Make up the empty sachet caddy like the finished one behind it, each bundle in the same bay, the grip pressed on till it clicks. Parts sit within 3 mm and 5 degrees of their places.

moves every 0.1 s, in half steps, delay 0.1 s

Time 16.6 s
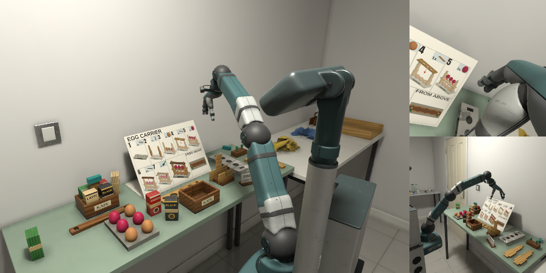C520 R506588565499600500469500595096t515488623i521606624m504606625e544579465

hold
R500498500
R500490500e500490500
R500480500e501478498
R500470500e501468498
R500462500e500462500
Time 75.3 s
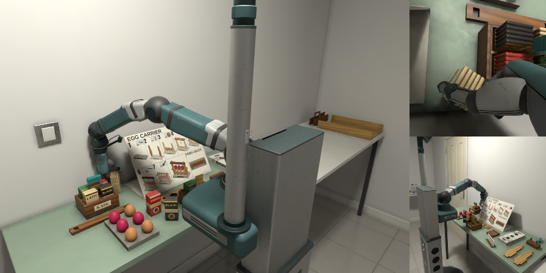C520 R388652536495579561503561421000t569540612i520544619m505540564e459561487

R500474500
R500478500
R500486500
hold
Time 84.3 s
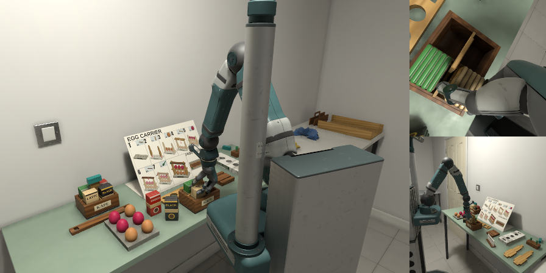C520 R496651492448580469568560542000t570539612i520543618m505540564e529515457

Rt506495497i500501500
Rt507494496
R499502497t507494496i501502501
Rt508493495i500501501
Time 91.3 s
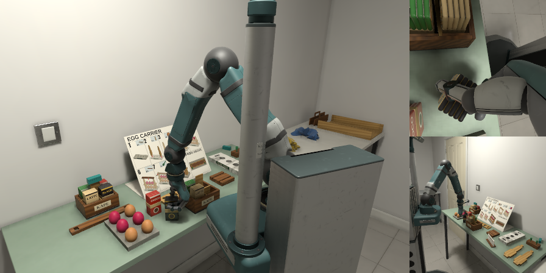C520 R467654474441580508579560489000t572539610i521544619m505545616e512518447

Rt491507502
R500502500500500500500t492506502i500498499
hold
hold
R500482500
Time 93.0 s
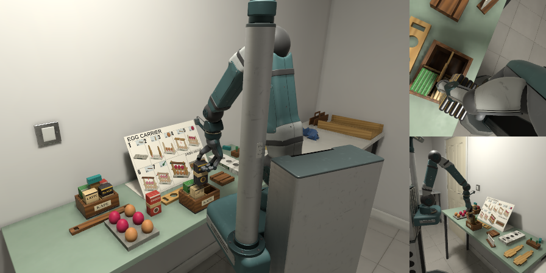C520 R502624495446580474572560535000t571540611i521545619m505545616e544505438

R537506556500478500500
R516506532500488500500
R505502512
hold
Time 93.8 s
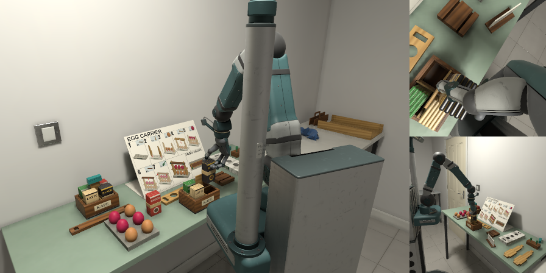C520 R509629504450580466566560544000t571540611i521545619m505545616e544507446

R500576500
R502574497
R504568498
R503550499
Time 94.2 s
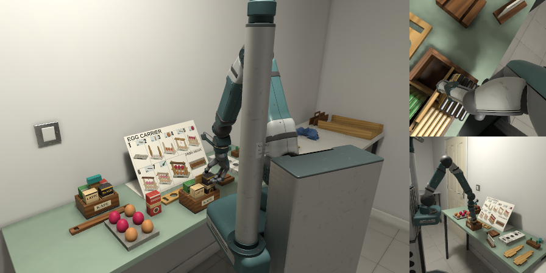C520 R509645504450580466566560544000t571540611i521545619m505545616e539512458

R502532501
R502520501
R501514503
hold
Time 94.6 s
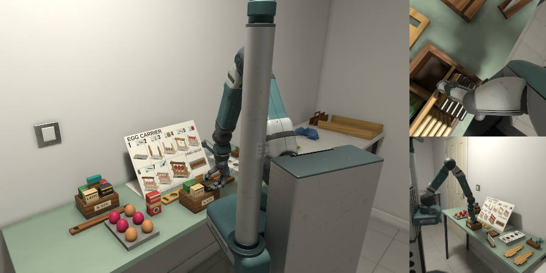C520 R510652504450580466566560545000t571540611i521545619m505545616e536516464

R500502500
R500502500
hold
Rt505497497i500499499
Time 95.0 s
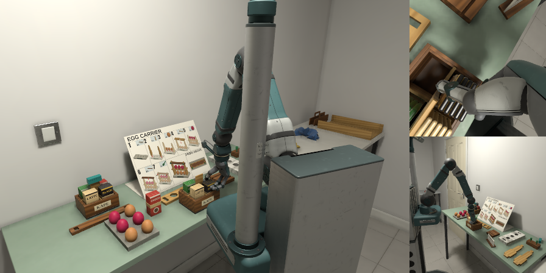C520 R510652505450580467566560545000t571539611i520544618m505545616e536517465

Rt504498496
Rt504499496
Rt503498497
Rt503499498
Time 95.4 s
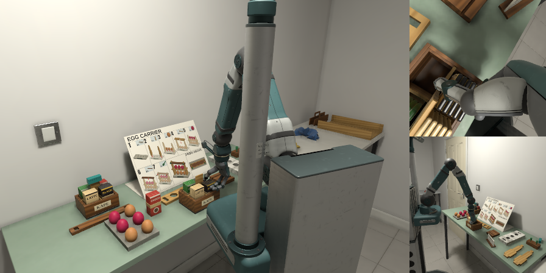C520 R510652505450580466566560545000t576537607i520543618m505545616e536517465

Rt503500498
Rt503501499
hold
Rt502501499
hold
Rt502501498
hold
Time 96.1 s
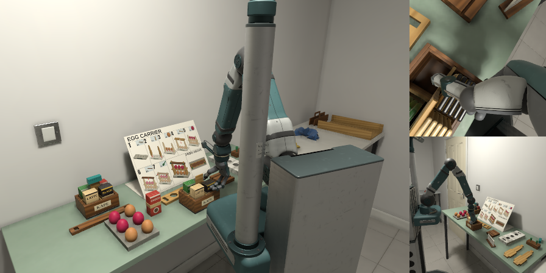C520 R509652505450580466566560545000t582538603i520543618m505545616e536517465

hold
R501478498
R499454497500498500500
R495438497500490500500t499500501
R484436500500480500500t498499502
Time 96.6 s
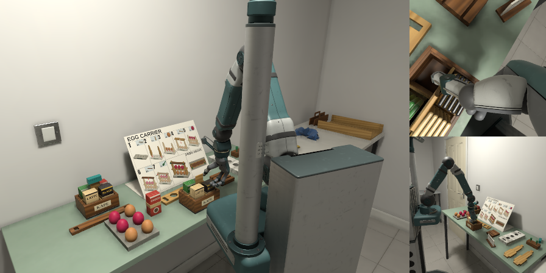C520 R509648504450580466566560545000t582538603i520543618m505545616e538515461

R465444500500458500500t496498503
R450458498500438500500t496498503
R439468497500428500500t497499503
R438474496498424499500
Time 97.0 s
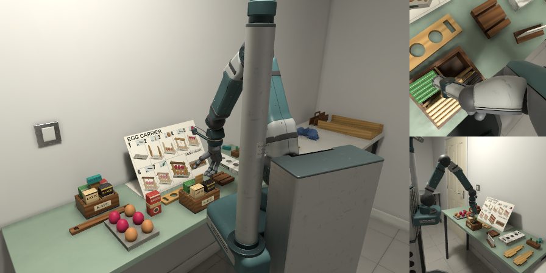C520 R502635503465580451546560566000t578536606i520543618m505545616e538511454

R438480496498422499500
R438488496500422500500
R436496495500424500500
R436502495500424500500
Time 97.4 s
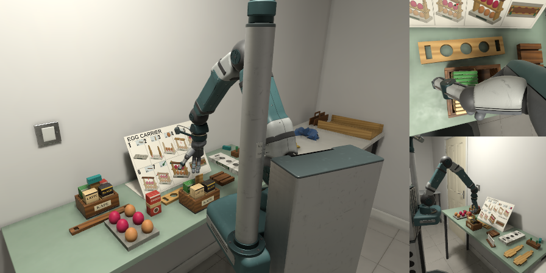C520 R489631502499580440502560580000t577536608i520543618m505545616e532513455

R438508496500422500500
R440512495502422501500
R441516493502424501500
R441518493500424500500
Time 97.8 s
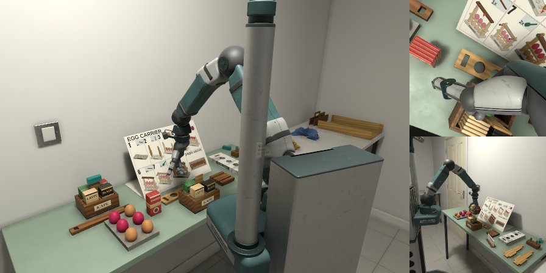C520 R478633501528580447463560570000t577536608i520543618m505545616e523518458

R440520492500422500500
R441520493500422500500
R442518492500424500500
R442516492502424501500
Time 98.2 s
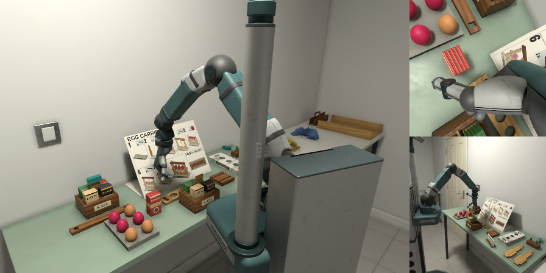C520 R466637500553579471430561538000t577536608i520543618m505545616e513524460

R444518493502422501500
R445518491500422500500
R448522490500424500500
R452524491500430500500
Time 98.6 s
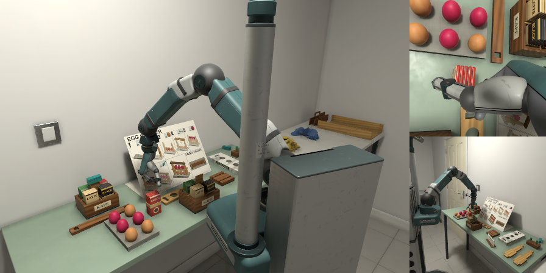C520 R453641499560580509421561488000t577536608i520543618m505545616e504531459

R463520492500442500500
R473514495502458501500
R485506498502478501500
hold
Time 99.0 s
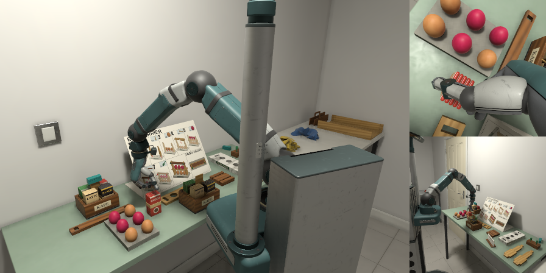C520 R445645499552580531431560459000t577536608i520543618m505545616e498536458

R500500500500500500500
hold
R502502501
R503506499500498500500
R505514499
R503528499500498500500
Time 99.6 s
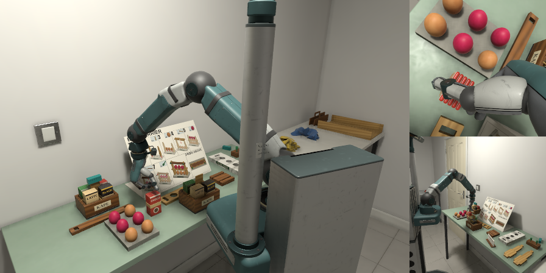C520 R445646499551580531432560458000t577536608i520543618m505545616e497536458

R503538499
R501536498
R502526497
R501512498
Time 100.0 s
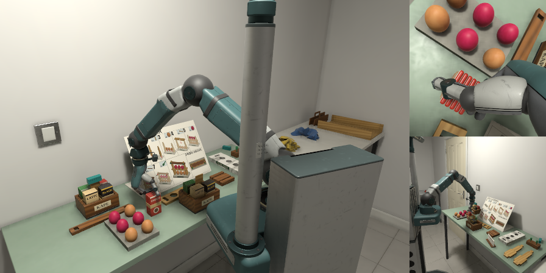C520 R445653498551580532433560457000t577536608i520543618m505545616e495539459

hold
hold
hold
Rt490508504
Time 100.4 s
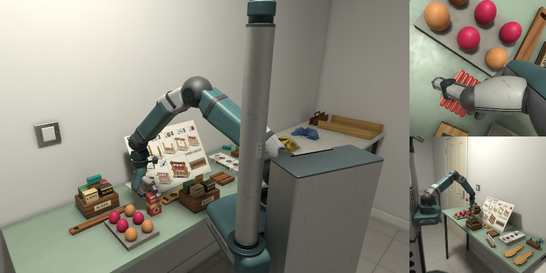C520 R446654498551580532433560457000t577536608i520543618m505545616e495540459

hold
Rt490508503
Rt489510502i500501500
R500502500t488510502
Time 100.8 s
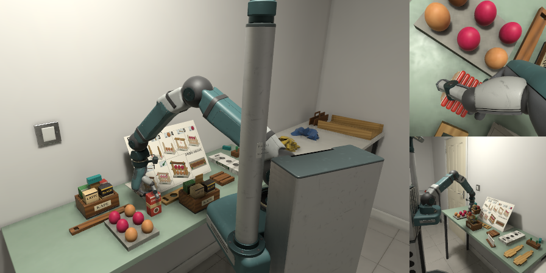C520 R446654498551580532433560457000t572540610i520543618m505545616e495540459

hold
Rt491507502i500499500
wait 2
R500482500
R502458501
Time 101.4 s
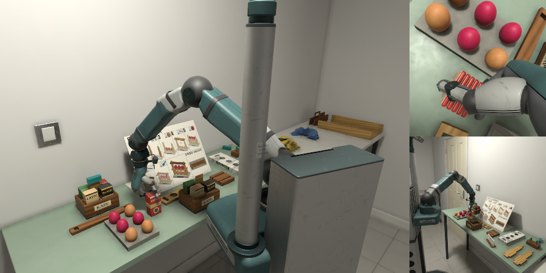C520 R446654498551580532433560457000t571541611i520544618m505545616e495540459

R509436505
R520422514
R541412529500498500500
R564412545
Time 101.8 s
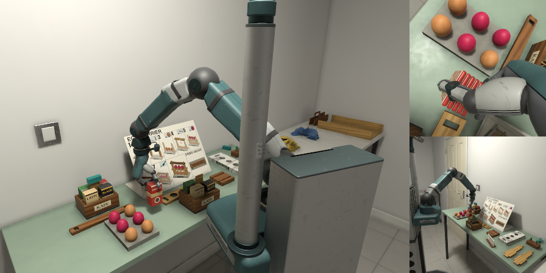C520 R448642499551580532432560457000t570541611i521546619m505545616e500533457

R583424556
R594442562
R599462568498498499500
R603480570
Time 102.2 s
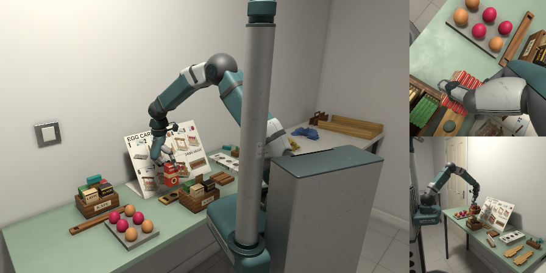C520 R467625513550580533433560457000t570541611i521546619m505545616e513523458

R605498571
R599508565500500500500
R581510548500498500500
R562506529
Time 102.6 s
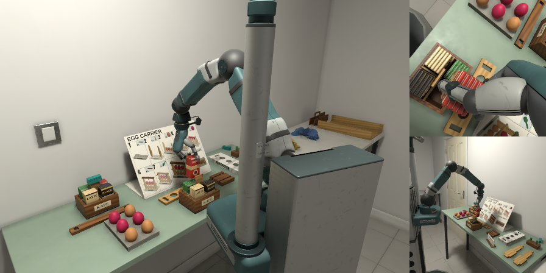C520 R486624526550580533433560456000t570541611i521546619m505545616e523520463

R534504513
hold
hold
hold
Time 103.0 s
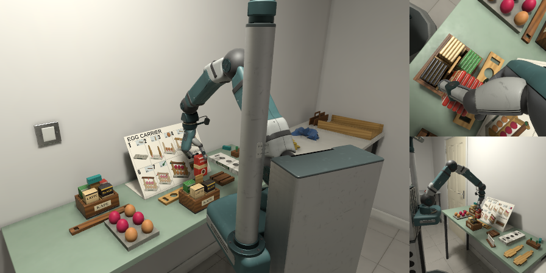C520 R494625530550580534434560456000t570541611i521546619m505545616e526520464

R503528499498504499500
R504556500498508499500
R503574502498508499500
R502578501
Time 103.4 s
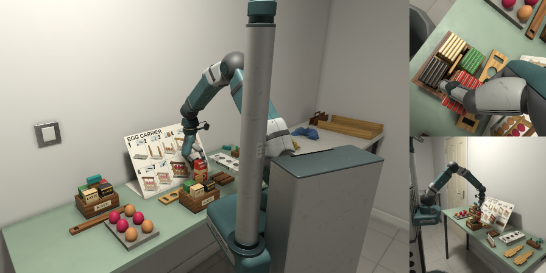C520 R495633530552580531432560457000t570541611i521546619m505545616e525522467

R500576500
R499568502498498499500
R499550502
R500532500500500500500
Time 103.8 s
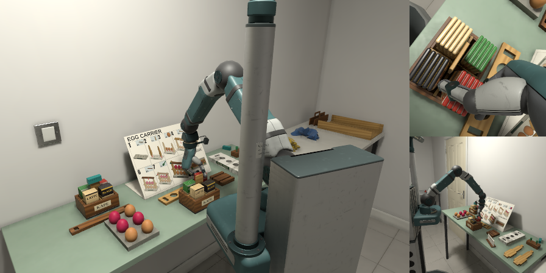C520 R495649530552580530433560457000t570541611i521546619m505545616e521530474

R498518496
R496512495
hold
hold
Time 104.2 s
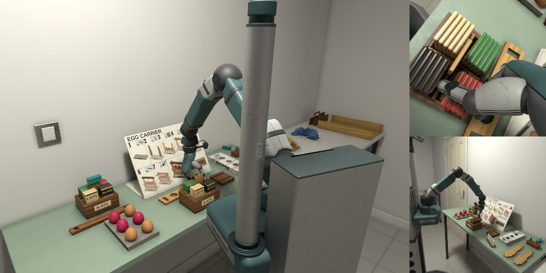C520 R494652529552580530433560457000t571540611i520544618m505545616e519532475

hold
Rt501496499
R499504502t501497498
Rt501498498
Rt500496499i500501501
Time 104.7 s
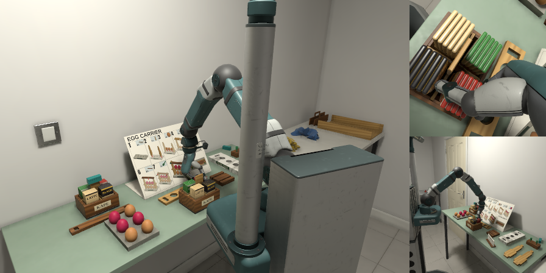C520 R494652529552580530433560457000t573537609i520543618m505545616e519532476

Rt501492500
Rt502489501
R500500500t501489501
Rt500489501
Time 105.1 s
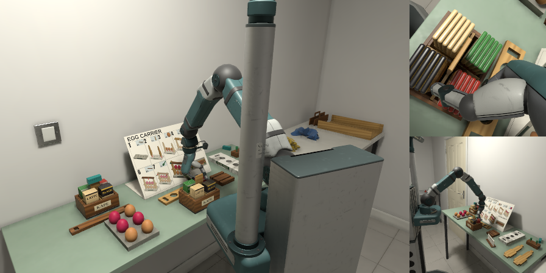C520 R494653530552580530433560457001t574528609i520543618m505545616e519532476

Rt499492502
Rt497497502
Rt497501502
Rt497502502
R500496500t495502502
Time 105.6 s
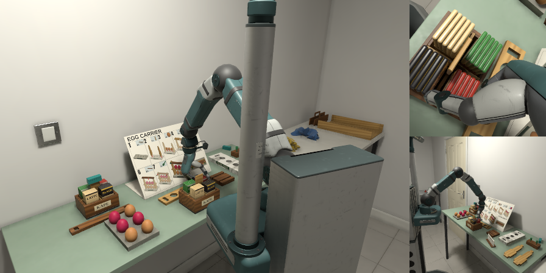C520 R494653529552580530433560457009t572520611i520543618m505545616e519532476

R500476500t496501502
R499456502
R500444504500504500500
R498444508500512500500
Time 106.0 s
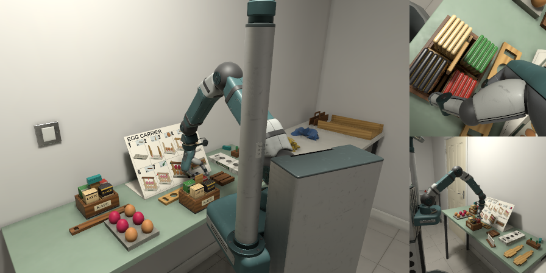C520 R494648530552580530433560457007t568522614i520543618m505545616e520530474

R493460512500530500500t499500500
R486478515500546500500
R477488512500560500500
R470494503501570498500
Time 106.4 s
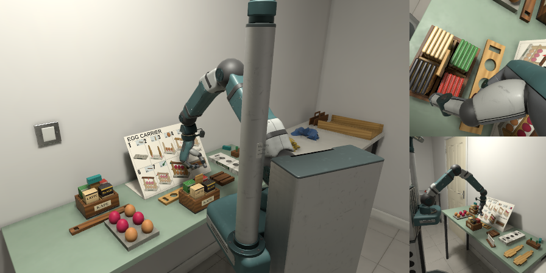C520 R492639531557580519425560472007t567522614i520543618m505545616e522528472

R466498499503574499500
R467500497503576499500
R469502498502576501500
R472502497500576500500
